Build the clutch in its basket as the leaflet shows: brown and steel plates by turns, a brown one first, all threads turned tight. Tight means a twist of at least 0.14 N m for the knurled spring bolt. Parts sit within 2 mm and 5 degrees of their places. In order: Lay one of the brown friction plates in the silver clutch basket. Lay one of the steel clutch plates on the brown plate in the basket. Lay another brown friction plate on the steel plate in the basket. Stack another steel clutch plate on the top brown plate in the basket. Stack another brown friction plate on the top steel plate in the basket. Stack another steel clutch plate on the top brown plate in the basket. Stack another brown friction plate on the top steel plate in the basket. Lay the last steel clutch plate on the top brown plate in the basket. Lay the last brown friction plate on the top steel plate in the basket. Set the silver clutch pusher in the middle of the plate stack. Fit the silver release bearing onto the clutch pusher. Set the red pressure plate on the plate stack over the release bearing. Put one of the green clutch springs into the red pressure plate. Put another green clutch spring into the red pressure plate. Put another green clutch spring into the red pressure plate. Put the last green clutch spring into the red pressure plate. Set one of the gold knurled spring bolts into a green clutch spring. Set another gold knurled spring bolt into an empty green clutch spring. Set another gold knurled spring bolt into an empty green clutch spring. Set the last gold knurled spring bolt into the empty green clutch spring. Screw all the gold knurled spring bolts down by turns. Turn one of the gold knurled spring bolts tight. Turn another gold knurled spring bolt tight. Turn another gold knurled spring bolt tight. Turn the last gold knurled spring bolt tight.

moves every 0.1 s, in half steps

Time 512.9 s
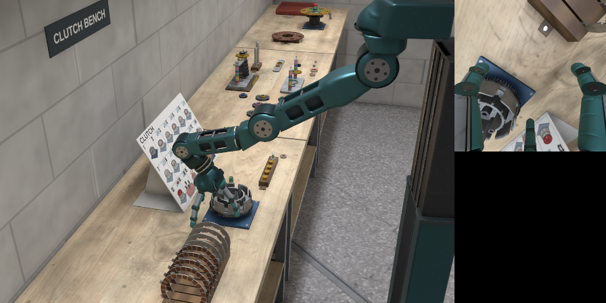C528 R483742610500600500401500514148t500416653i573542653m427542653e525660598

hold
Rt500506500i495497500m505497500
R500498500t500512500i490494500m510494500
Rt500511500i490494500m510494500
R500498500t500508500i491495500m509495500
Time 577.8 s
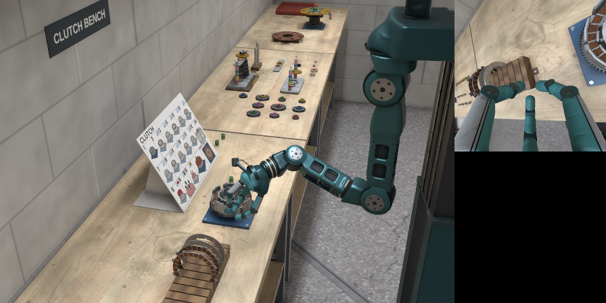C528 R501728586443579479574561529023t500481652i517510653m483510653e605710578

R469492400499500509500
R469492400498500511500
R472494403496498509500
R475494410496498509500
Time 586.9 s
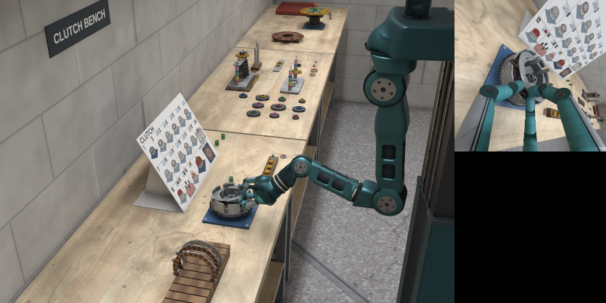C528 R511735621440555558541459581015t500479653i504502647m481511653e612709575

R506498494474502474500t500501499m501499499
R506498494474500474500i499500500m501500500
R506498494476500475500t500501500i504502502
R505504496480502480500i510506504m501499500
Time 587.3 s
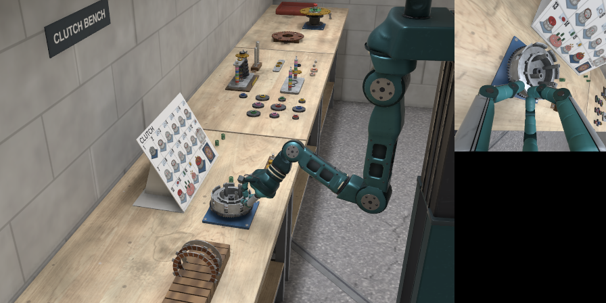C528 R512735620452574548535466587014t500480652i504502647m482510652e603710579

R505512496484502485500i511507505
R504522498492500490500i510505504
R501526498
R501522498i504502502
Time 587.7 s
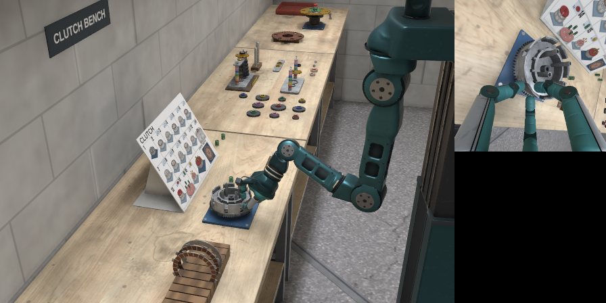C528 R513740619457579544534469589022t500480653i515509651m483510652e599710581

R502512497
R501504498
hold
hold
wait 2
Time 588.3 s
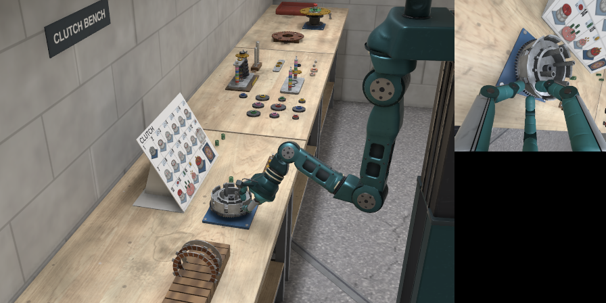C528 R513741619457579544534469589023t500480653i516509652m483510652e600710581

R502480494
R501462484498500499500
R489458455498498496500
R474468426495498492500
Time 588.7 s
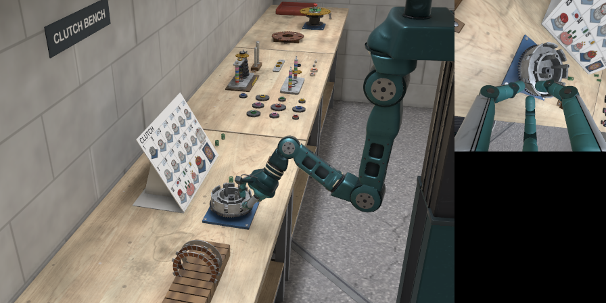C528 R513735615457580543533469589023t500480653i516509652m483510652e599710581

R464478408497498491500
R460484403497500491500
R458486402497500491500
R456482403497502491500
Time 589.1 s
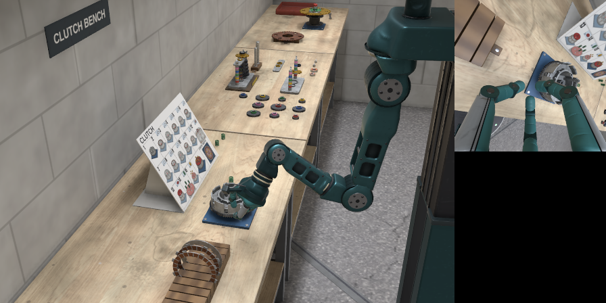C528 R504731593464583541530469590023t500480653i516509652m483510652e590709581

R457480404498504492500
R458480402499504494500
R461480401500504496500
R463476402499506497500
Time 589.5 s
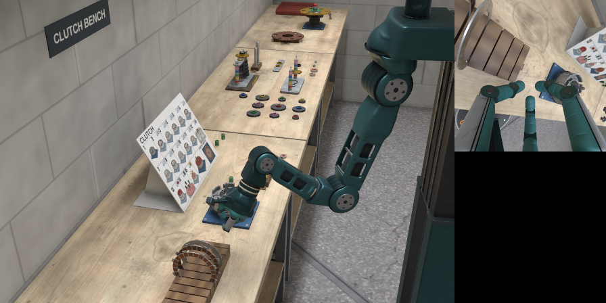C528 R496727573469585543532467589023t500480653i516509652m483510652e577706576

R466474402499506497500
R466474402499508497500
R468474401499508497500
R467476403501508498500
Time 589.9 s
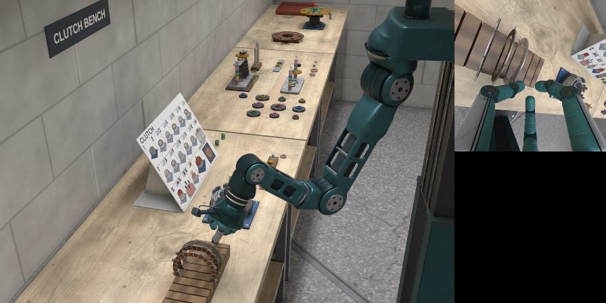C528 R489722553473585545537466587023t500480653i516509652m483510652e565701566

R465482406501508498500
R463490417504506498500
R468502439504504498500
R474512462502504497500
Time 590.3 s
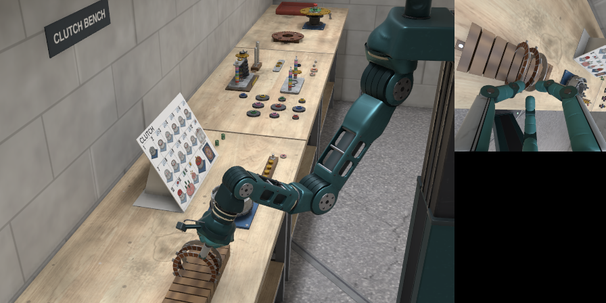C528 R483721538477584548540463584023t500480653i516509652m483510652e556693555

R486512484
R495504497
hold
hold
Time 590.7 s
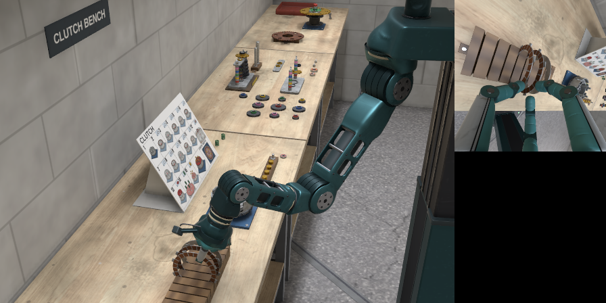C528 R482722536478585548540463584023t500480653i516509652m483510652e555691553

R500500500
hold
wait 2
R493516503
R486530503
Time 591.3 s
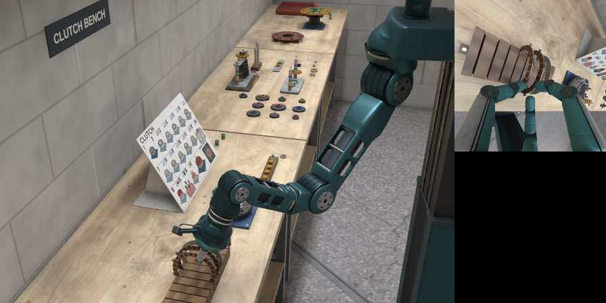C528 R481723536478585548540463584023t500480653i516509652m483510652e555691554

R486536503
R487528501
R491518499
R493510496
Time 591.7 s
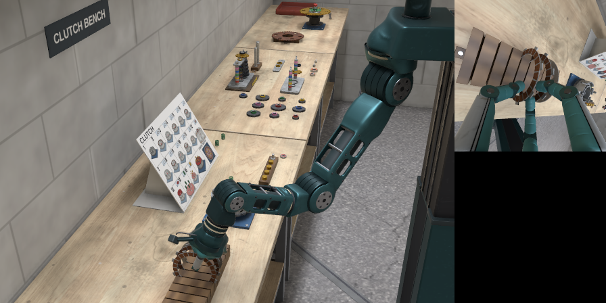C528 R478729537478585548540463584023t500480653i516509652m483510652e554691554

hold
hold
hold
Rt500517495
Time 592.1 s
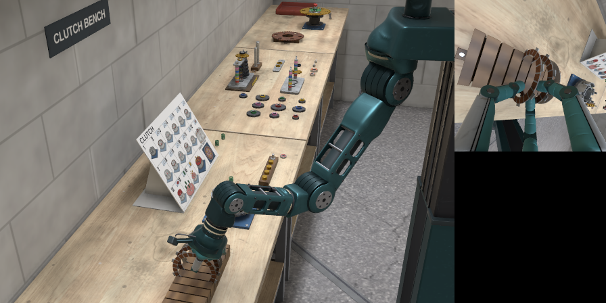C528 R478729536478585548540463584023t500480653i517510652m483510652e554691554

Rt500521491
Rt500521490
Rt500520488
R500500500502500501500t500519488m502499500
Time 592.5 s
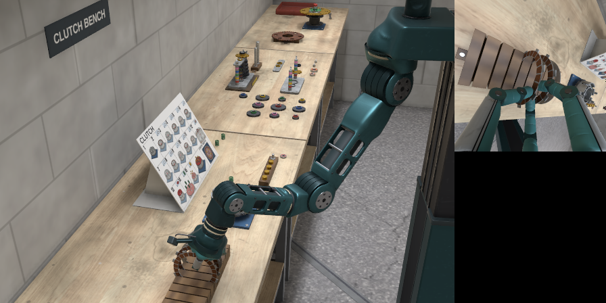C528 R478729536478585548540463584014t500497647i518510653m482511653e554691554

Rt500518488i498499499
Ri496498499m504498499
Rt500516489i495498498m505498498
Ri495498498m506498498
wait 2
R501490498
R499478497
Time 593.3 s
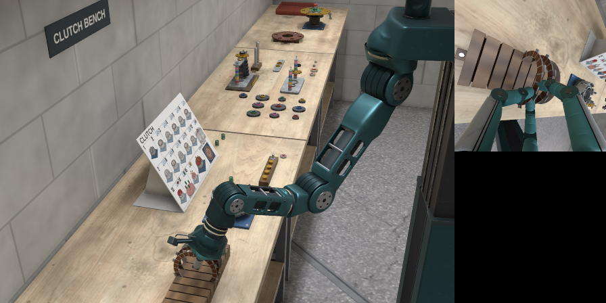C528 R478729536478584549540462583014t500498647i519511653m481511653e554691554

R499458497
R497440501
R493422507491502503500
R486412517481504507500
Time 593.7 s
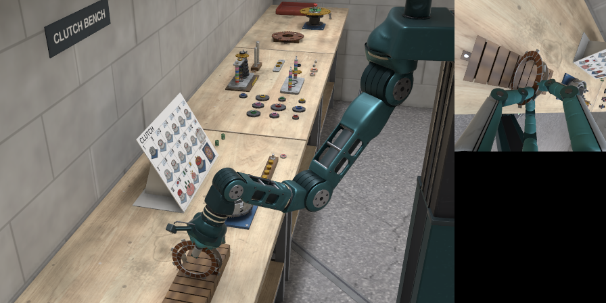C528 R477717536477585547541465584014t500498647i518511653m481511653e551688553

R483416534474504512500
R484428547468504513500
R488442559466502516500
R493452567466502516500
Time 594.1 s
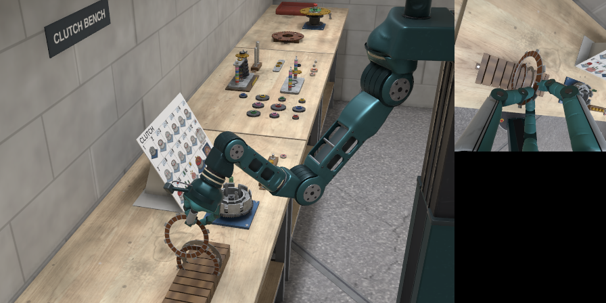C528 R474702544469591528545488588014t500498647i518511653m481511653e548689561

R501464579466500516500
R508472588466500516500
R520486598466498516500
R528498604467498514500
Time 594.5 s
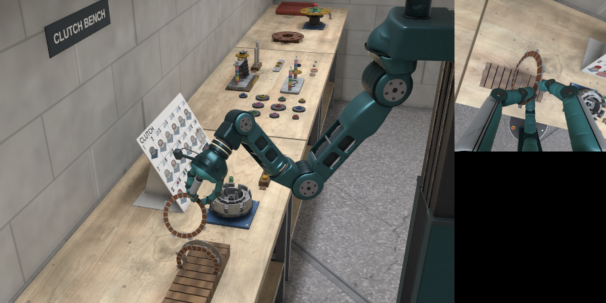C528 R475696561459591506544515588014t500498647i518511653m481511653e552694576

R536512606469500511500
R540522604469502508500
R543532599471504505500
R543538596469506504500
